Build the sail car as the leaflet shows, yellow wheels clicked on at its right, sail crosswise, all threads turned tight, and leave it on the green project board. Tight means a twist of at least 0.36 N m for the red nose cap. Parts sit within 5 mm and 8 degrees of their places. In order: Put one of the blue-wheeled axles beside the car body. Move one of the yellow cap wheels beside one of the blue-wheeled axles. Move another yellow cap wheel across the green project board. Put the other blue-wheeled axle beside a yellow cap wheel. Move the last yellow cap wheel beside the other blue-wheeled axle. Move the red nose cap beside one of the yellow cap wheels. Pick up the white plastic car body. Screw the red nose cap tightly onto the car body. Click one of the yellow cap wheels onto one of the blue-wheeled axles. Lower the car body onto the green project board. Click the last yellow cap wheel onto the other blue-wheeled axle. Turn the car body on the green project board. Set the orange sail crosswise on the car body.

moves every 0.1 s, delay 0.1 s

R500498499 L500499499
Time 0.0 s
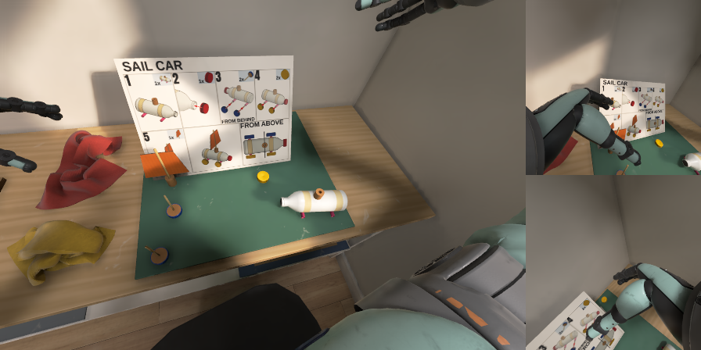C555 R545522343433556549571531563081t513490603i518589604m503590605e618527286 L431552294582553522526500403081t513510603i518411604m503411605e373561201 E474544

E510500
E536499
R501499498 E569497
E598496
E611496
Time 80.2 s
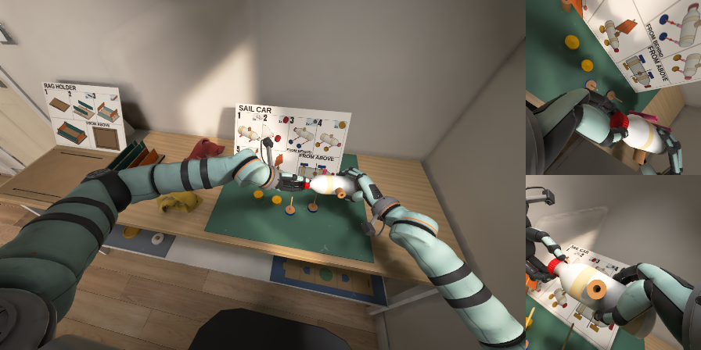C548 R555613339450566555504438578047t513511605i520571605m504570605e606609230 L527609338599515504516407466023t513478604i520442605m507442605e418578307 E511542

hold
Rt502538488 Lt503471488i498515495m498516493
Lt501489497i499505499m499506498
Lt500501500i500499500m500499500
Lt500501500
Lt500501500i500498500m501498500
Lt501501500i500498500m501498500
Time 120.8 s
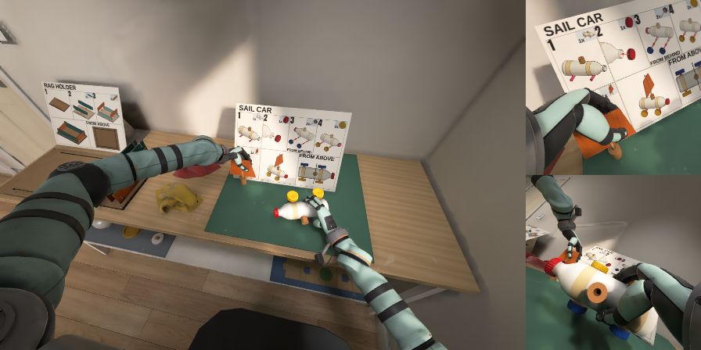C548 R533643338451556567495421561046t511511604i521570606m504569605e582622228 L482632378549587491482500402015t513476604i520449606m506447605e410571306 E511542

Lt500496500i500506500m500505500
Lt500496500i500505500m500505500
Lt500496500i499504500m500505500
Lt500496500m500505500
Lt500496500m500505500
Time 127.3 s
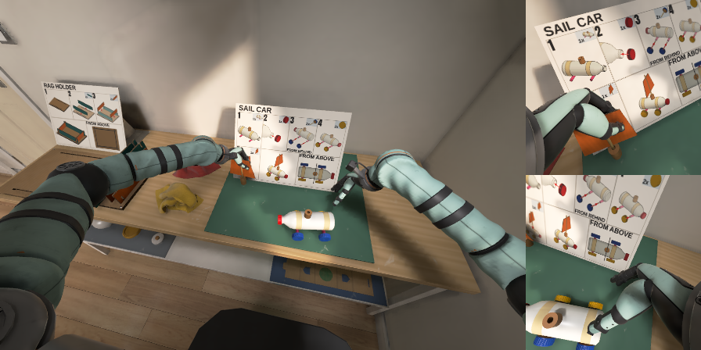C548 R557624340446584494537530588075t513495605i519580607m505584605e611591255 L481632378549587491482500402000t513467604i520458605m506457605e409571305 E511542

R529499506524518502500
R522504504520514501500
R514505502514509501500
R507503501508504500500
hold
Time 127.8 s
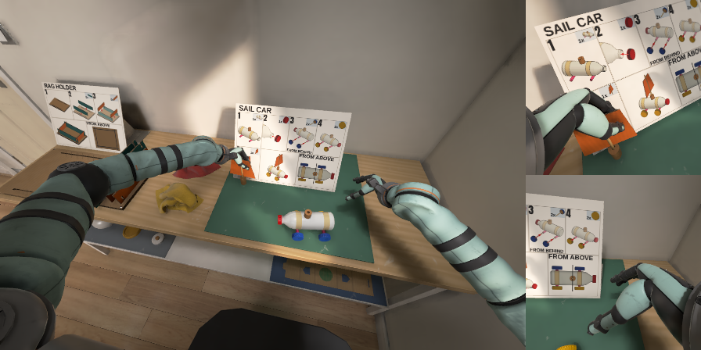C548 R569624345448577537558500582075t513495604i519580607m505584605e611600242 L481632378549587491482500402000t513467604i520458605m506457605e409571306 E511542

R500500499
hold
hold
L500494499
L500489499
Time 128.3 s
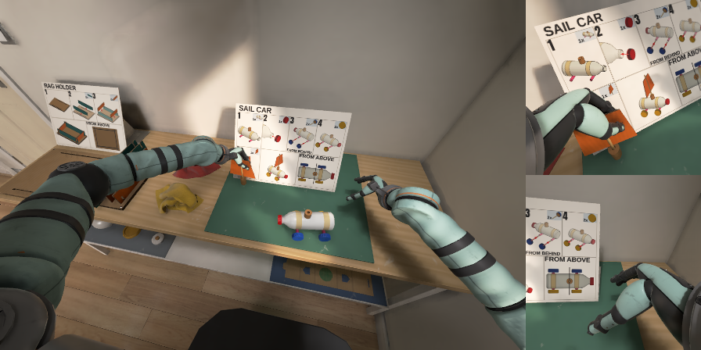C548 R570624345448577537558500581075t513495604i519580607m505584605e611600242 L482631378549587491482500402000t513467604i520458605m506457605e409571306 E511542

L501481497500501500500
L503474495499502501500
L510470488498506501500
L518467480497511501500
L527467471496516502500
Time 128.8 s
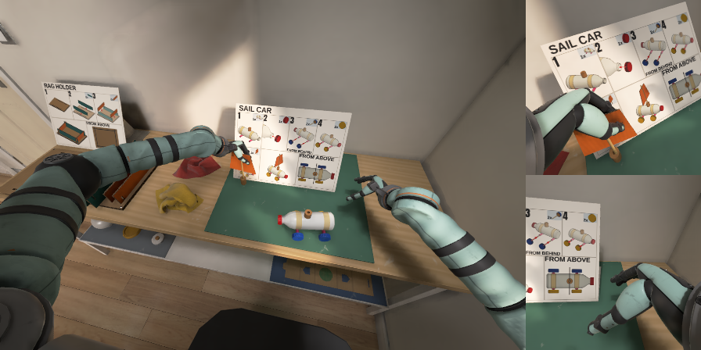C548 R570624345448577537558500581075t513495604i519580607m505584605e611601242 L486618373547587484473497404000t513467604i520458605m506457605e407564306 E511542

L534468464495521503500
L538472459495525503500
L540475457496528501500
L541478456497530499500
L542480455498531498500e529500511
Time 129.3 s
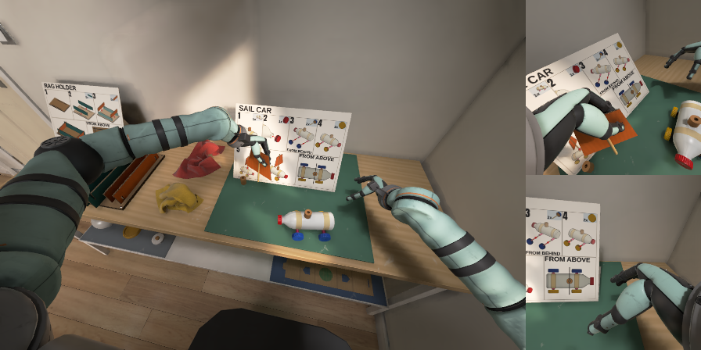C548 R570624345448577537558500581075t513495604i519580607m505584605e610601242 L506604351530587460433490427000t513467604i520458605m506457605e415559311 E511542

L542482455499532497500m499505498
L541485455500532495500
L540491456502532493500
L537497458503530492500
L528503466502524492500
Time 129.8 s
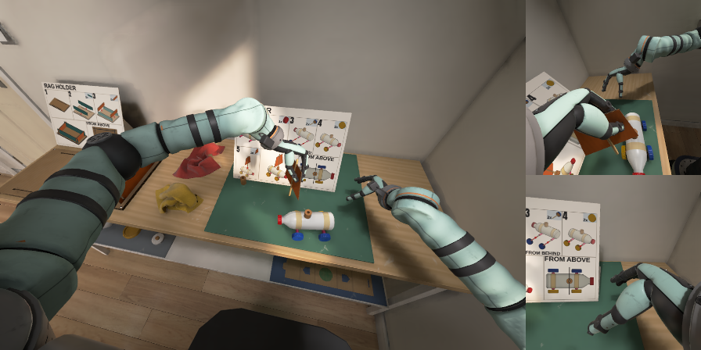C548 R570624345448577537558500581075t513495604i519580607m505584605e610601242 L525599330512586451404498472000t512467604i520458605m505457605e433564315 E511542

L519508477502516494500
L509509487501508497500
L502507495500503499500
L499504498
hold
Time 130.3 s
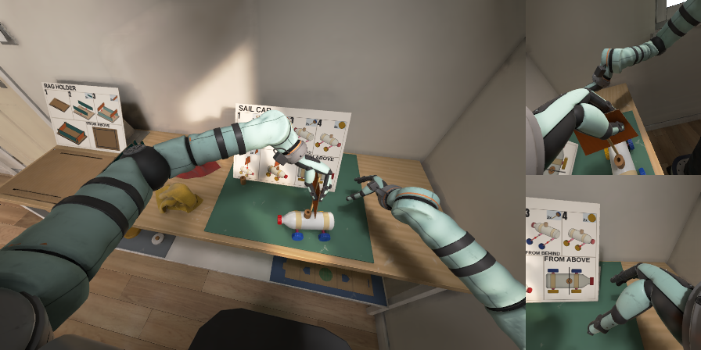C548 R570624344448577537558500581075t513495604i519580607m505584605e610601242 L533603322508586450400505493000t512467604i520458605m505457605e439569314 E511542

hold
hold
L499498500500499500500
L499497500501498501500
L498497500501497502500
L498498500500497502500
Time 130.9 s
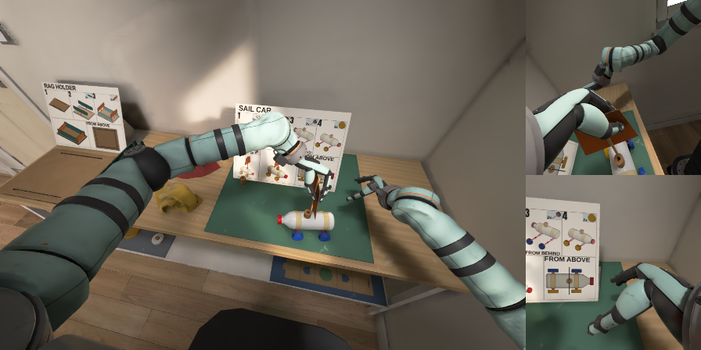C548 R570624344448577537558500581075t513495604i519580607m505584605e610601242 L532603322508587451401503490000t512467604i520458605m505457605e438568314 E511542

L498498499500498501500
L498498499501498501500
L499498499
hold
hold
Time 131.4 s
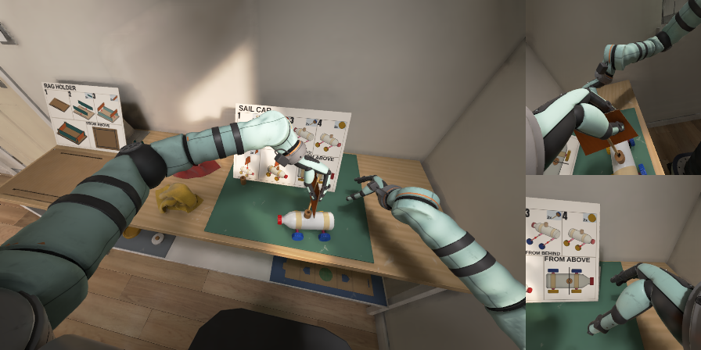C548 R570624345448577537558500581075t513495604i519580607m505584605e610601242 L532603322508587452401502487000t512467604i520458605m505457605e438567315 E511542

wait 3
L498498499
hold
hold
L499499499
hold
hold
L499500499
L499502499
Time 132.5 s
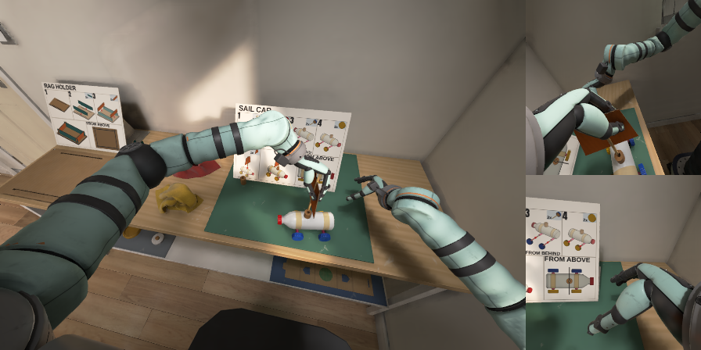C548 R570624345448577537558500581075t513495604i519580607m505584605e610601242 L532603322508587452401502487000t512467604i520458605m505457605e437567315 E511542

L499503499
L499504498
L499505498
L499506499
L500507499
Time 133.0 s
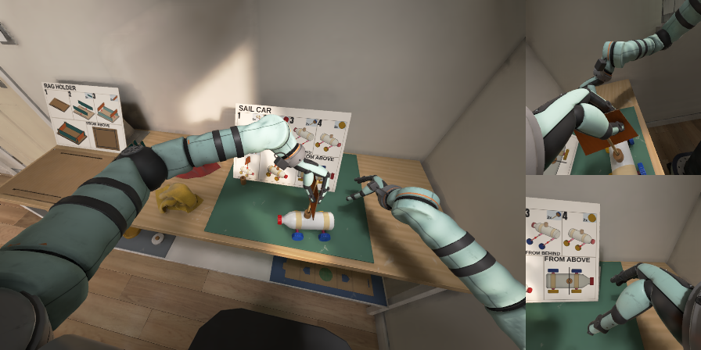C548 R570624345448577537558500581075t513495604i519580607m505584605e610601242 L532606322508587452401502487000t512467604i520458605m505457605e437569314 E511542

L500508499
L499509499
L498508499
L499505499
L499502499
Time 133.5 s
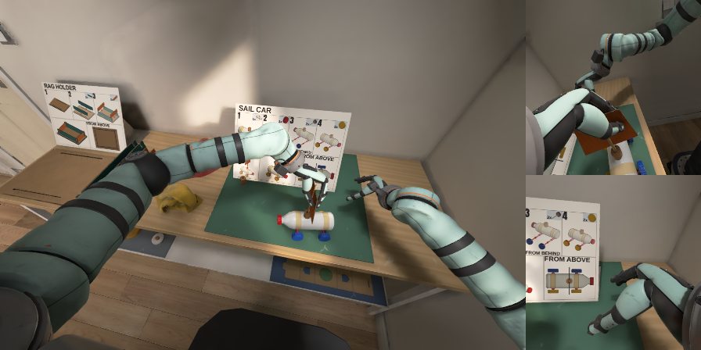C548 R570624345448577537558500581075t513495604i519580607m505584605e610601242 L532611322508587452401502487000t512467604i520458605m505457605e438572313 E511542

hold
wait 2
Lt500505500i500497501m501496500
hold
Lt501505500i500497501
Lt501507501i500497501m501496500
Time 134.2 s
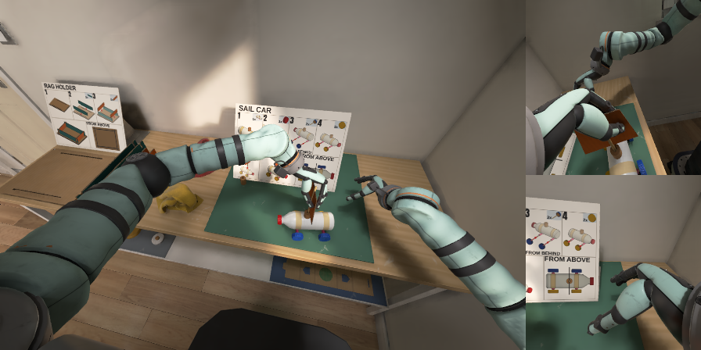C548 R570624345448577537558500581075t513495604i519580607m505584605e610601242 L532611322508587452401502487005t512471604i520456606m506453605e438572313 E511542

Lt499509501i499497501m499496500
Lt498509501i499497501
Lt497508500i499497501m499496500
Lt498507500i499497501m499496500
Li499497501
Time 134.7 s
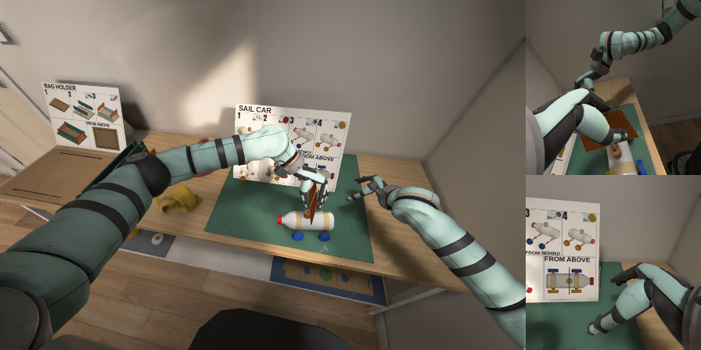C548 R570624345448577537558500581075t513495604i519580607m505584605e610601242 L532611322508587452401502487021t511483605i519451607m505448605e438572313 E511542

Lt500502500i499497501m499496500
Li499497500m499496499
Li499497500
L499498500t502493499i501496499m501499500
L499494502t502498500i503488498m502495501
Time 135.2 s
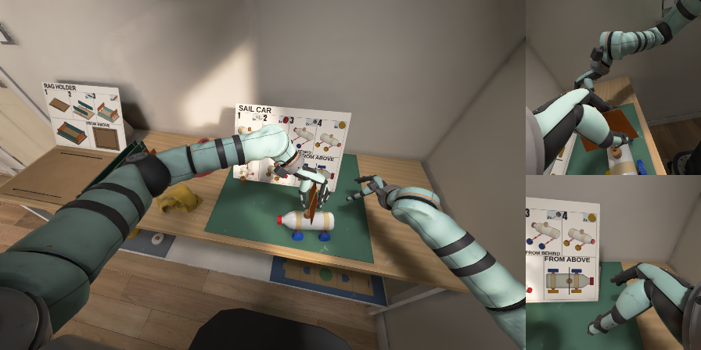C548 R570624345448577537558500581075t513495604i519580607m505584605e610601242 L532611322508587452401502487025t511484605i517449608m504443604e438572313 E511542

L499489504t502500500m502494501
L498481508i502491498m501495500
L496475512
L495471514499500500500i500498500
L492469514
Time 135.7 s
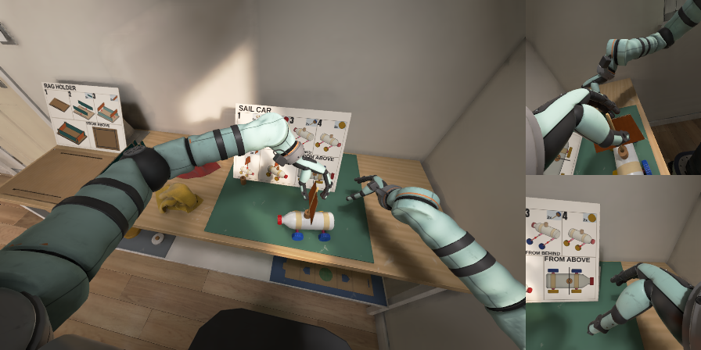C548 R570624345448577537558500581075t513495604i519580607m505584605e610601242 L531601328508587451401502487033t513483605i520438605m506437605e439566315 E511542

L485468513
L479470511
L479476507
L483483504
L490490502
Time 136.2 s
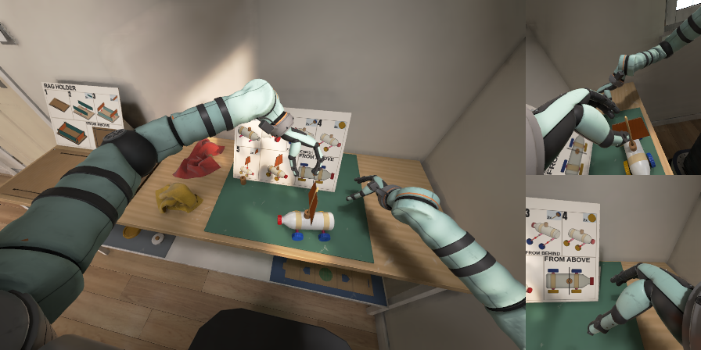C548 R570624344448577537558500581075t513495604i519580607m505584605e610601242 L522588333508587451401502487034t513484605i520437605m506437605e433559316 E511542

hold
L499499499
hold
hold
hold
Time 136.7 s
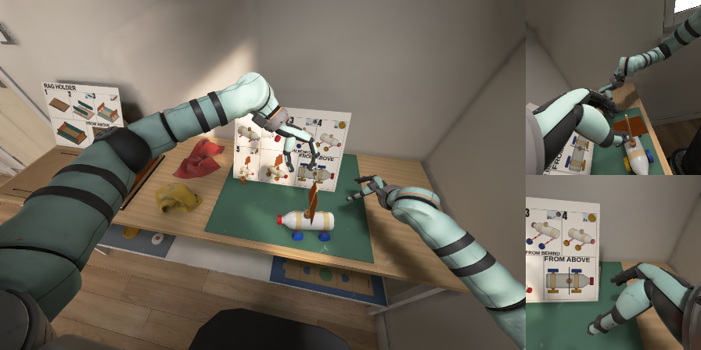C548 R570624344448577537558500581075t513495604i519580607m505584605e610601242 L521587333508587451401502487034t513484605i520437605m506437605e432559316 E511542

hold
hold
hold
hold
hold
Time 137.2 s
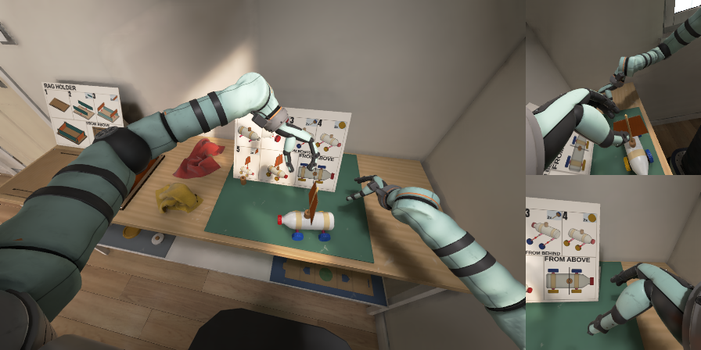C548 R570624344448577537558500581075t513495604i519580607m505584605e610601242 L521587333508587451401502487034t513484605i520437605m506437605e432559316 E511542

hold
hold
hold
hold
hold
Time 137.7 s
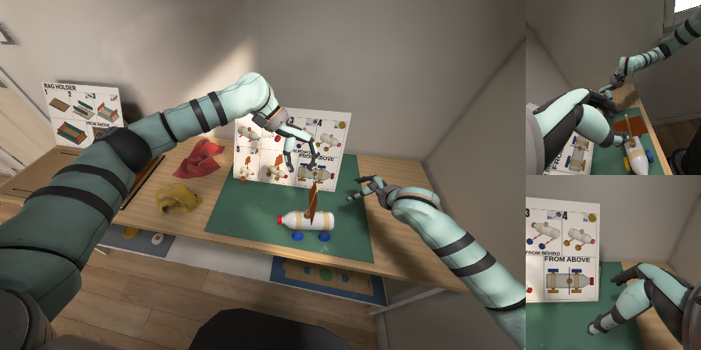C548 R570624344448577537558500581075t513495604i519580607m505584605e610601242 L521587333508587451401502487034t513484605i520437605m506437605e432559316 E511542

done
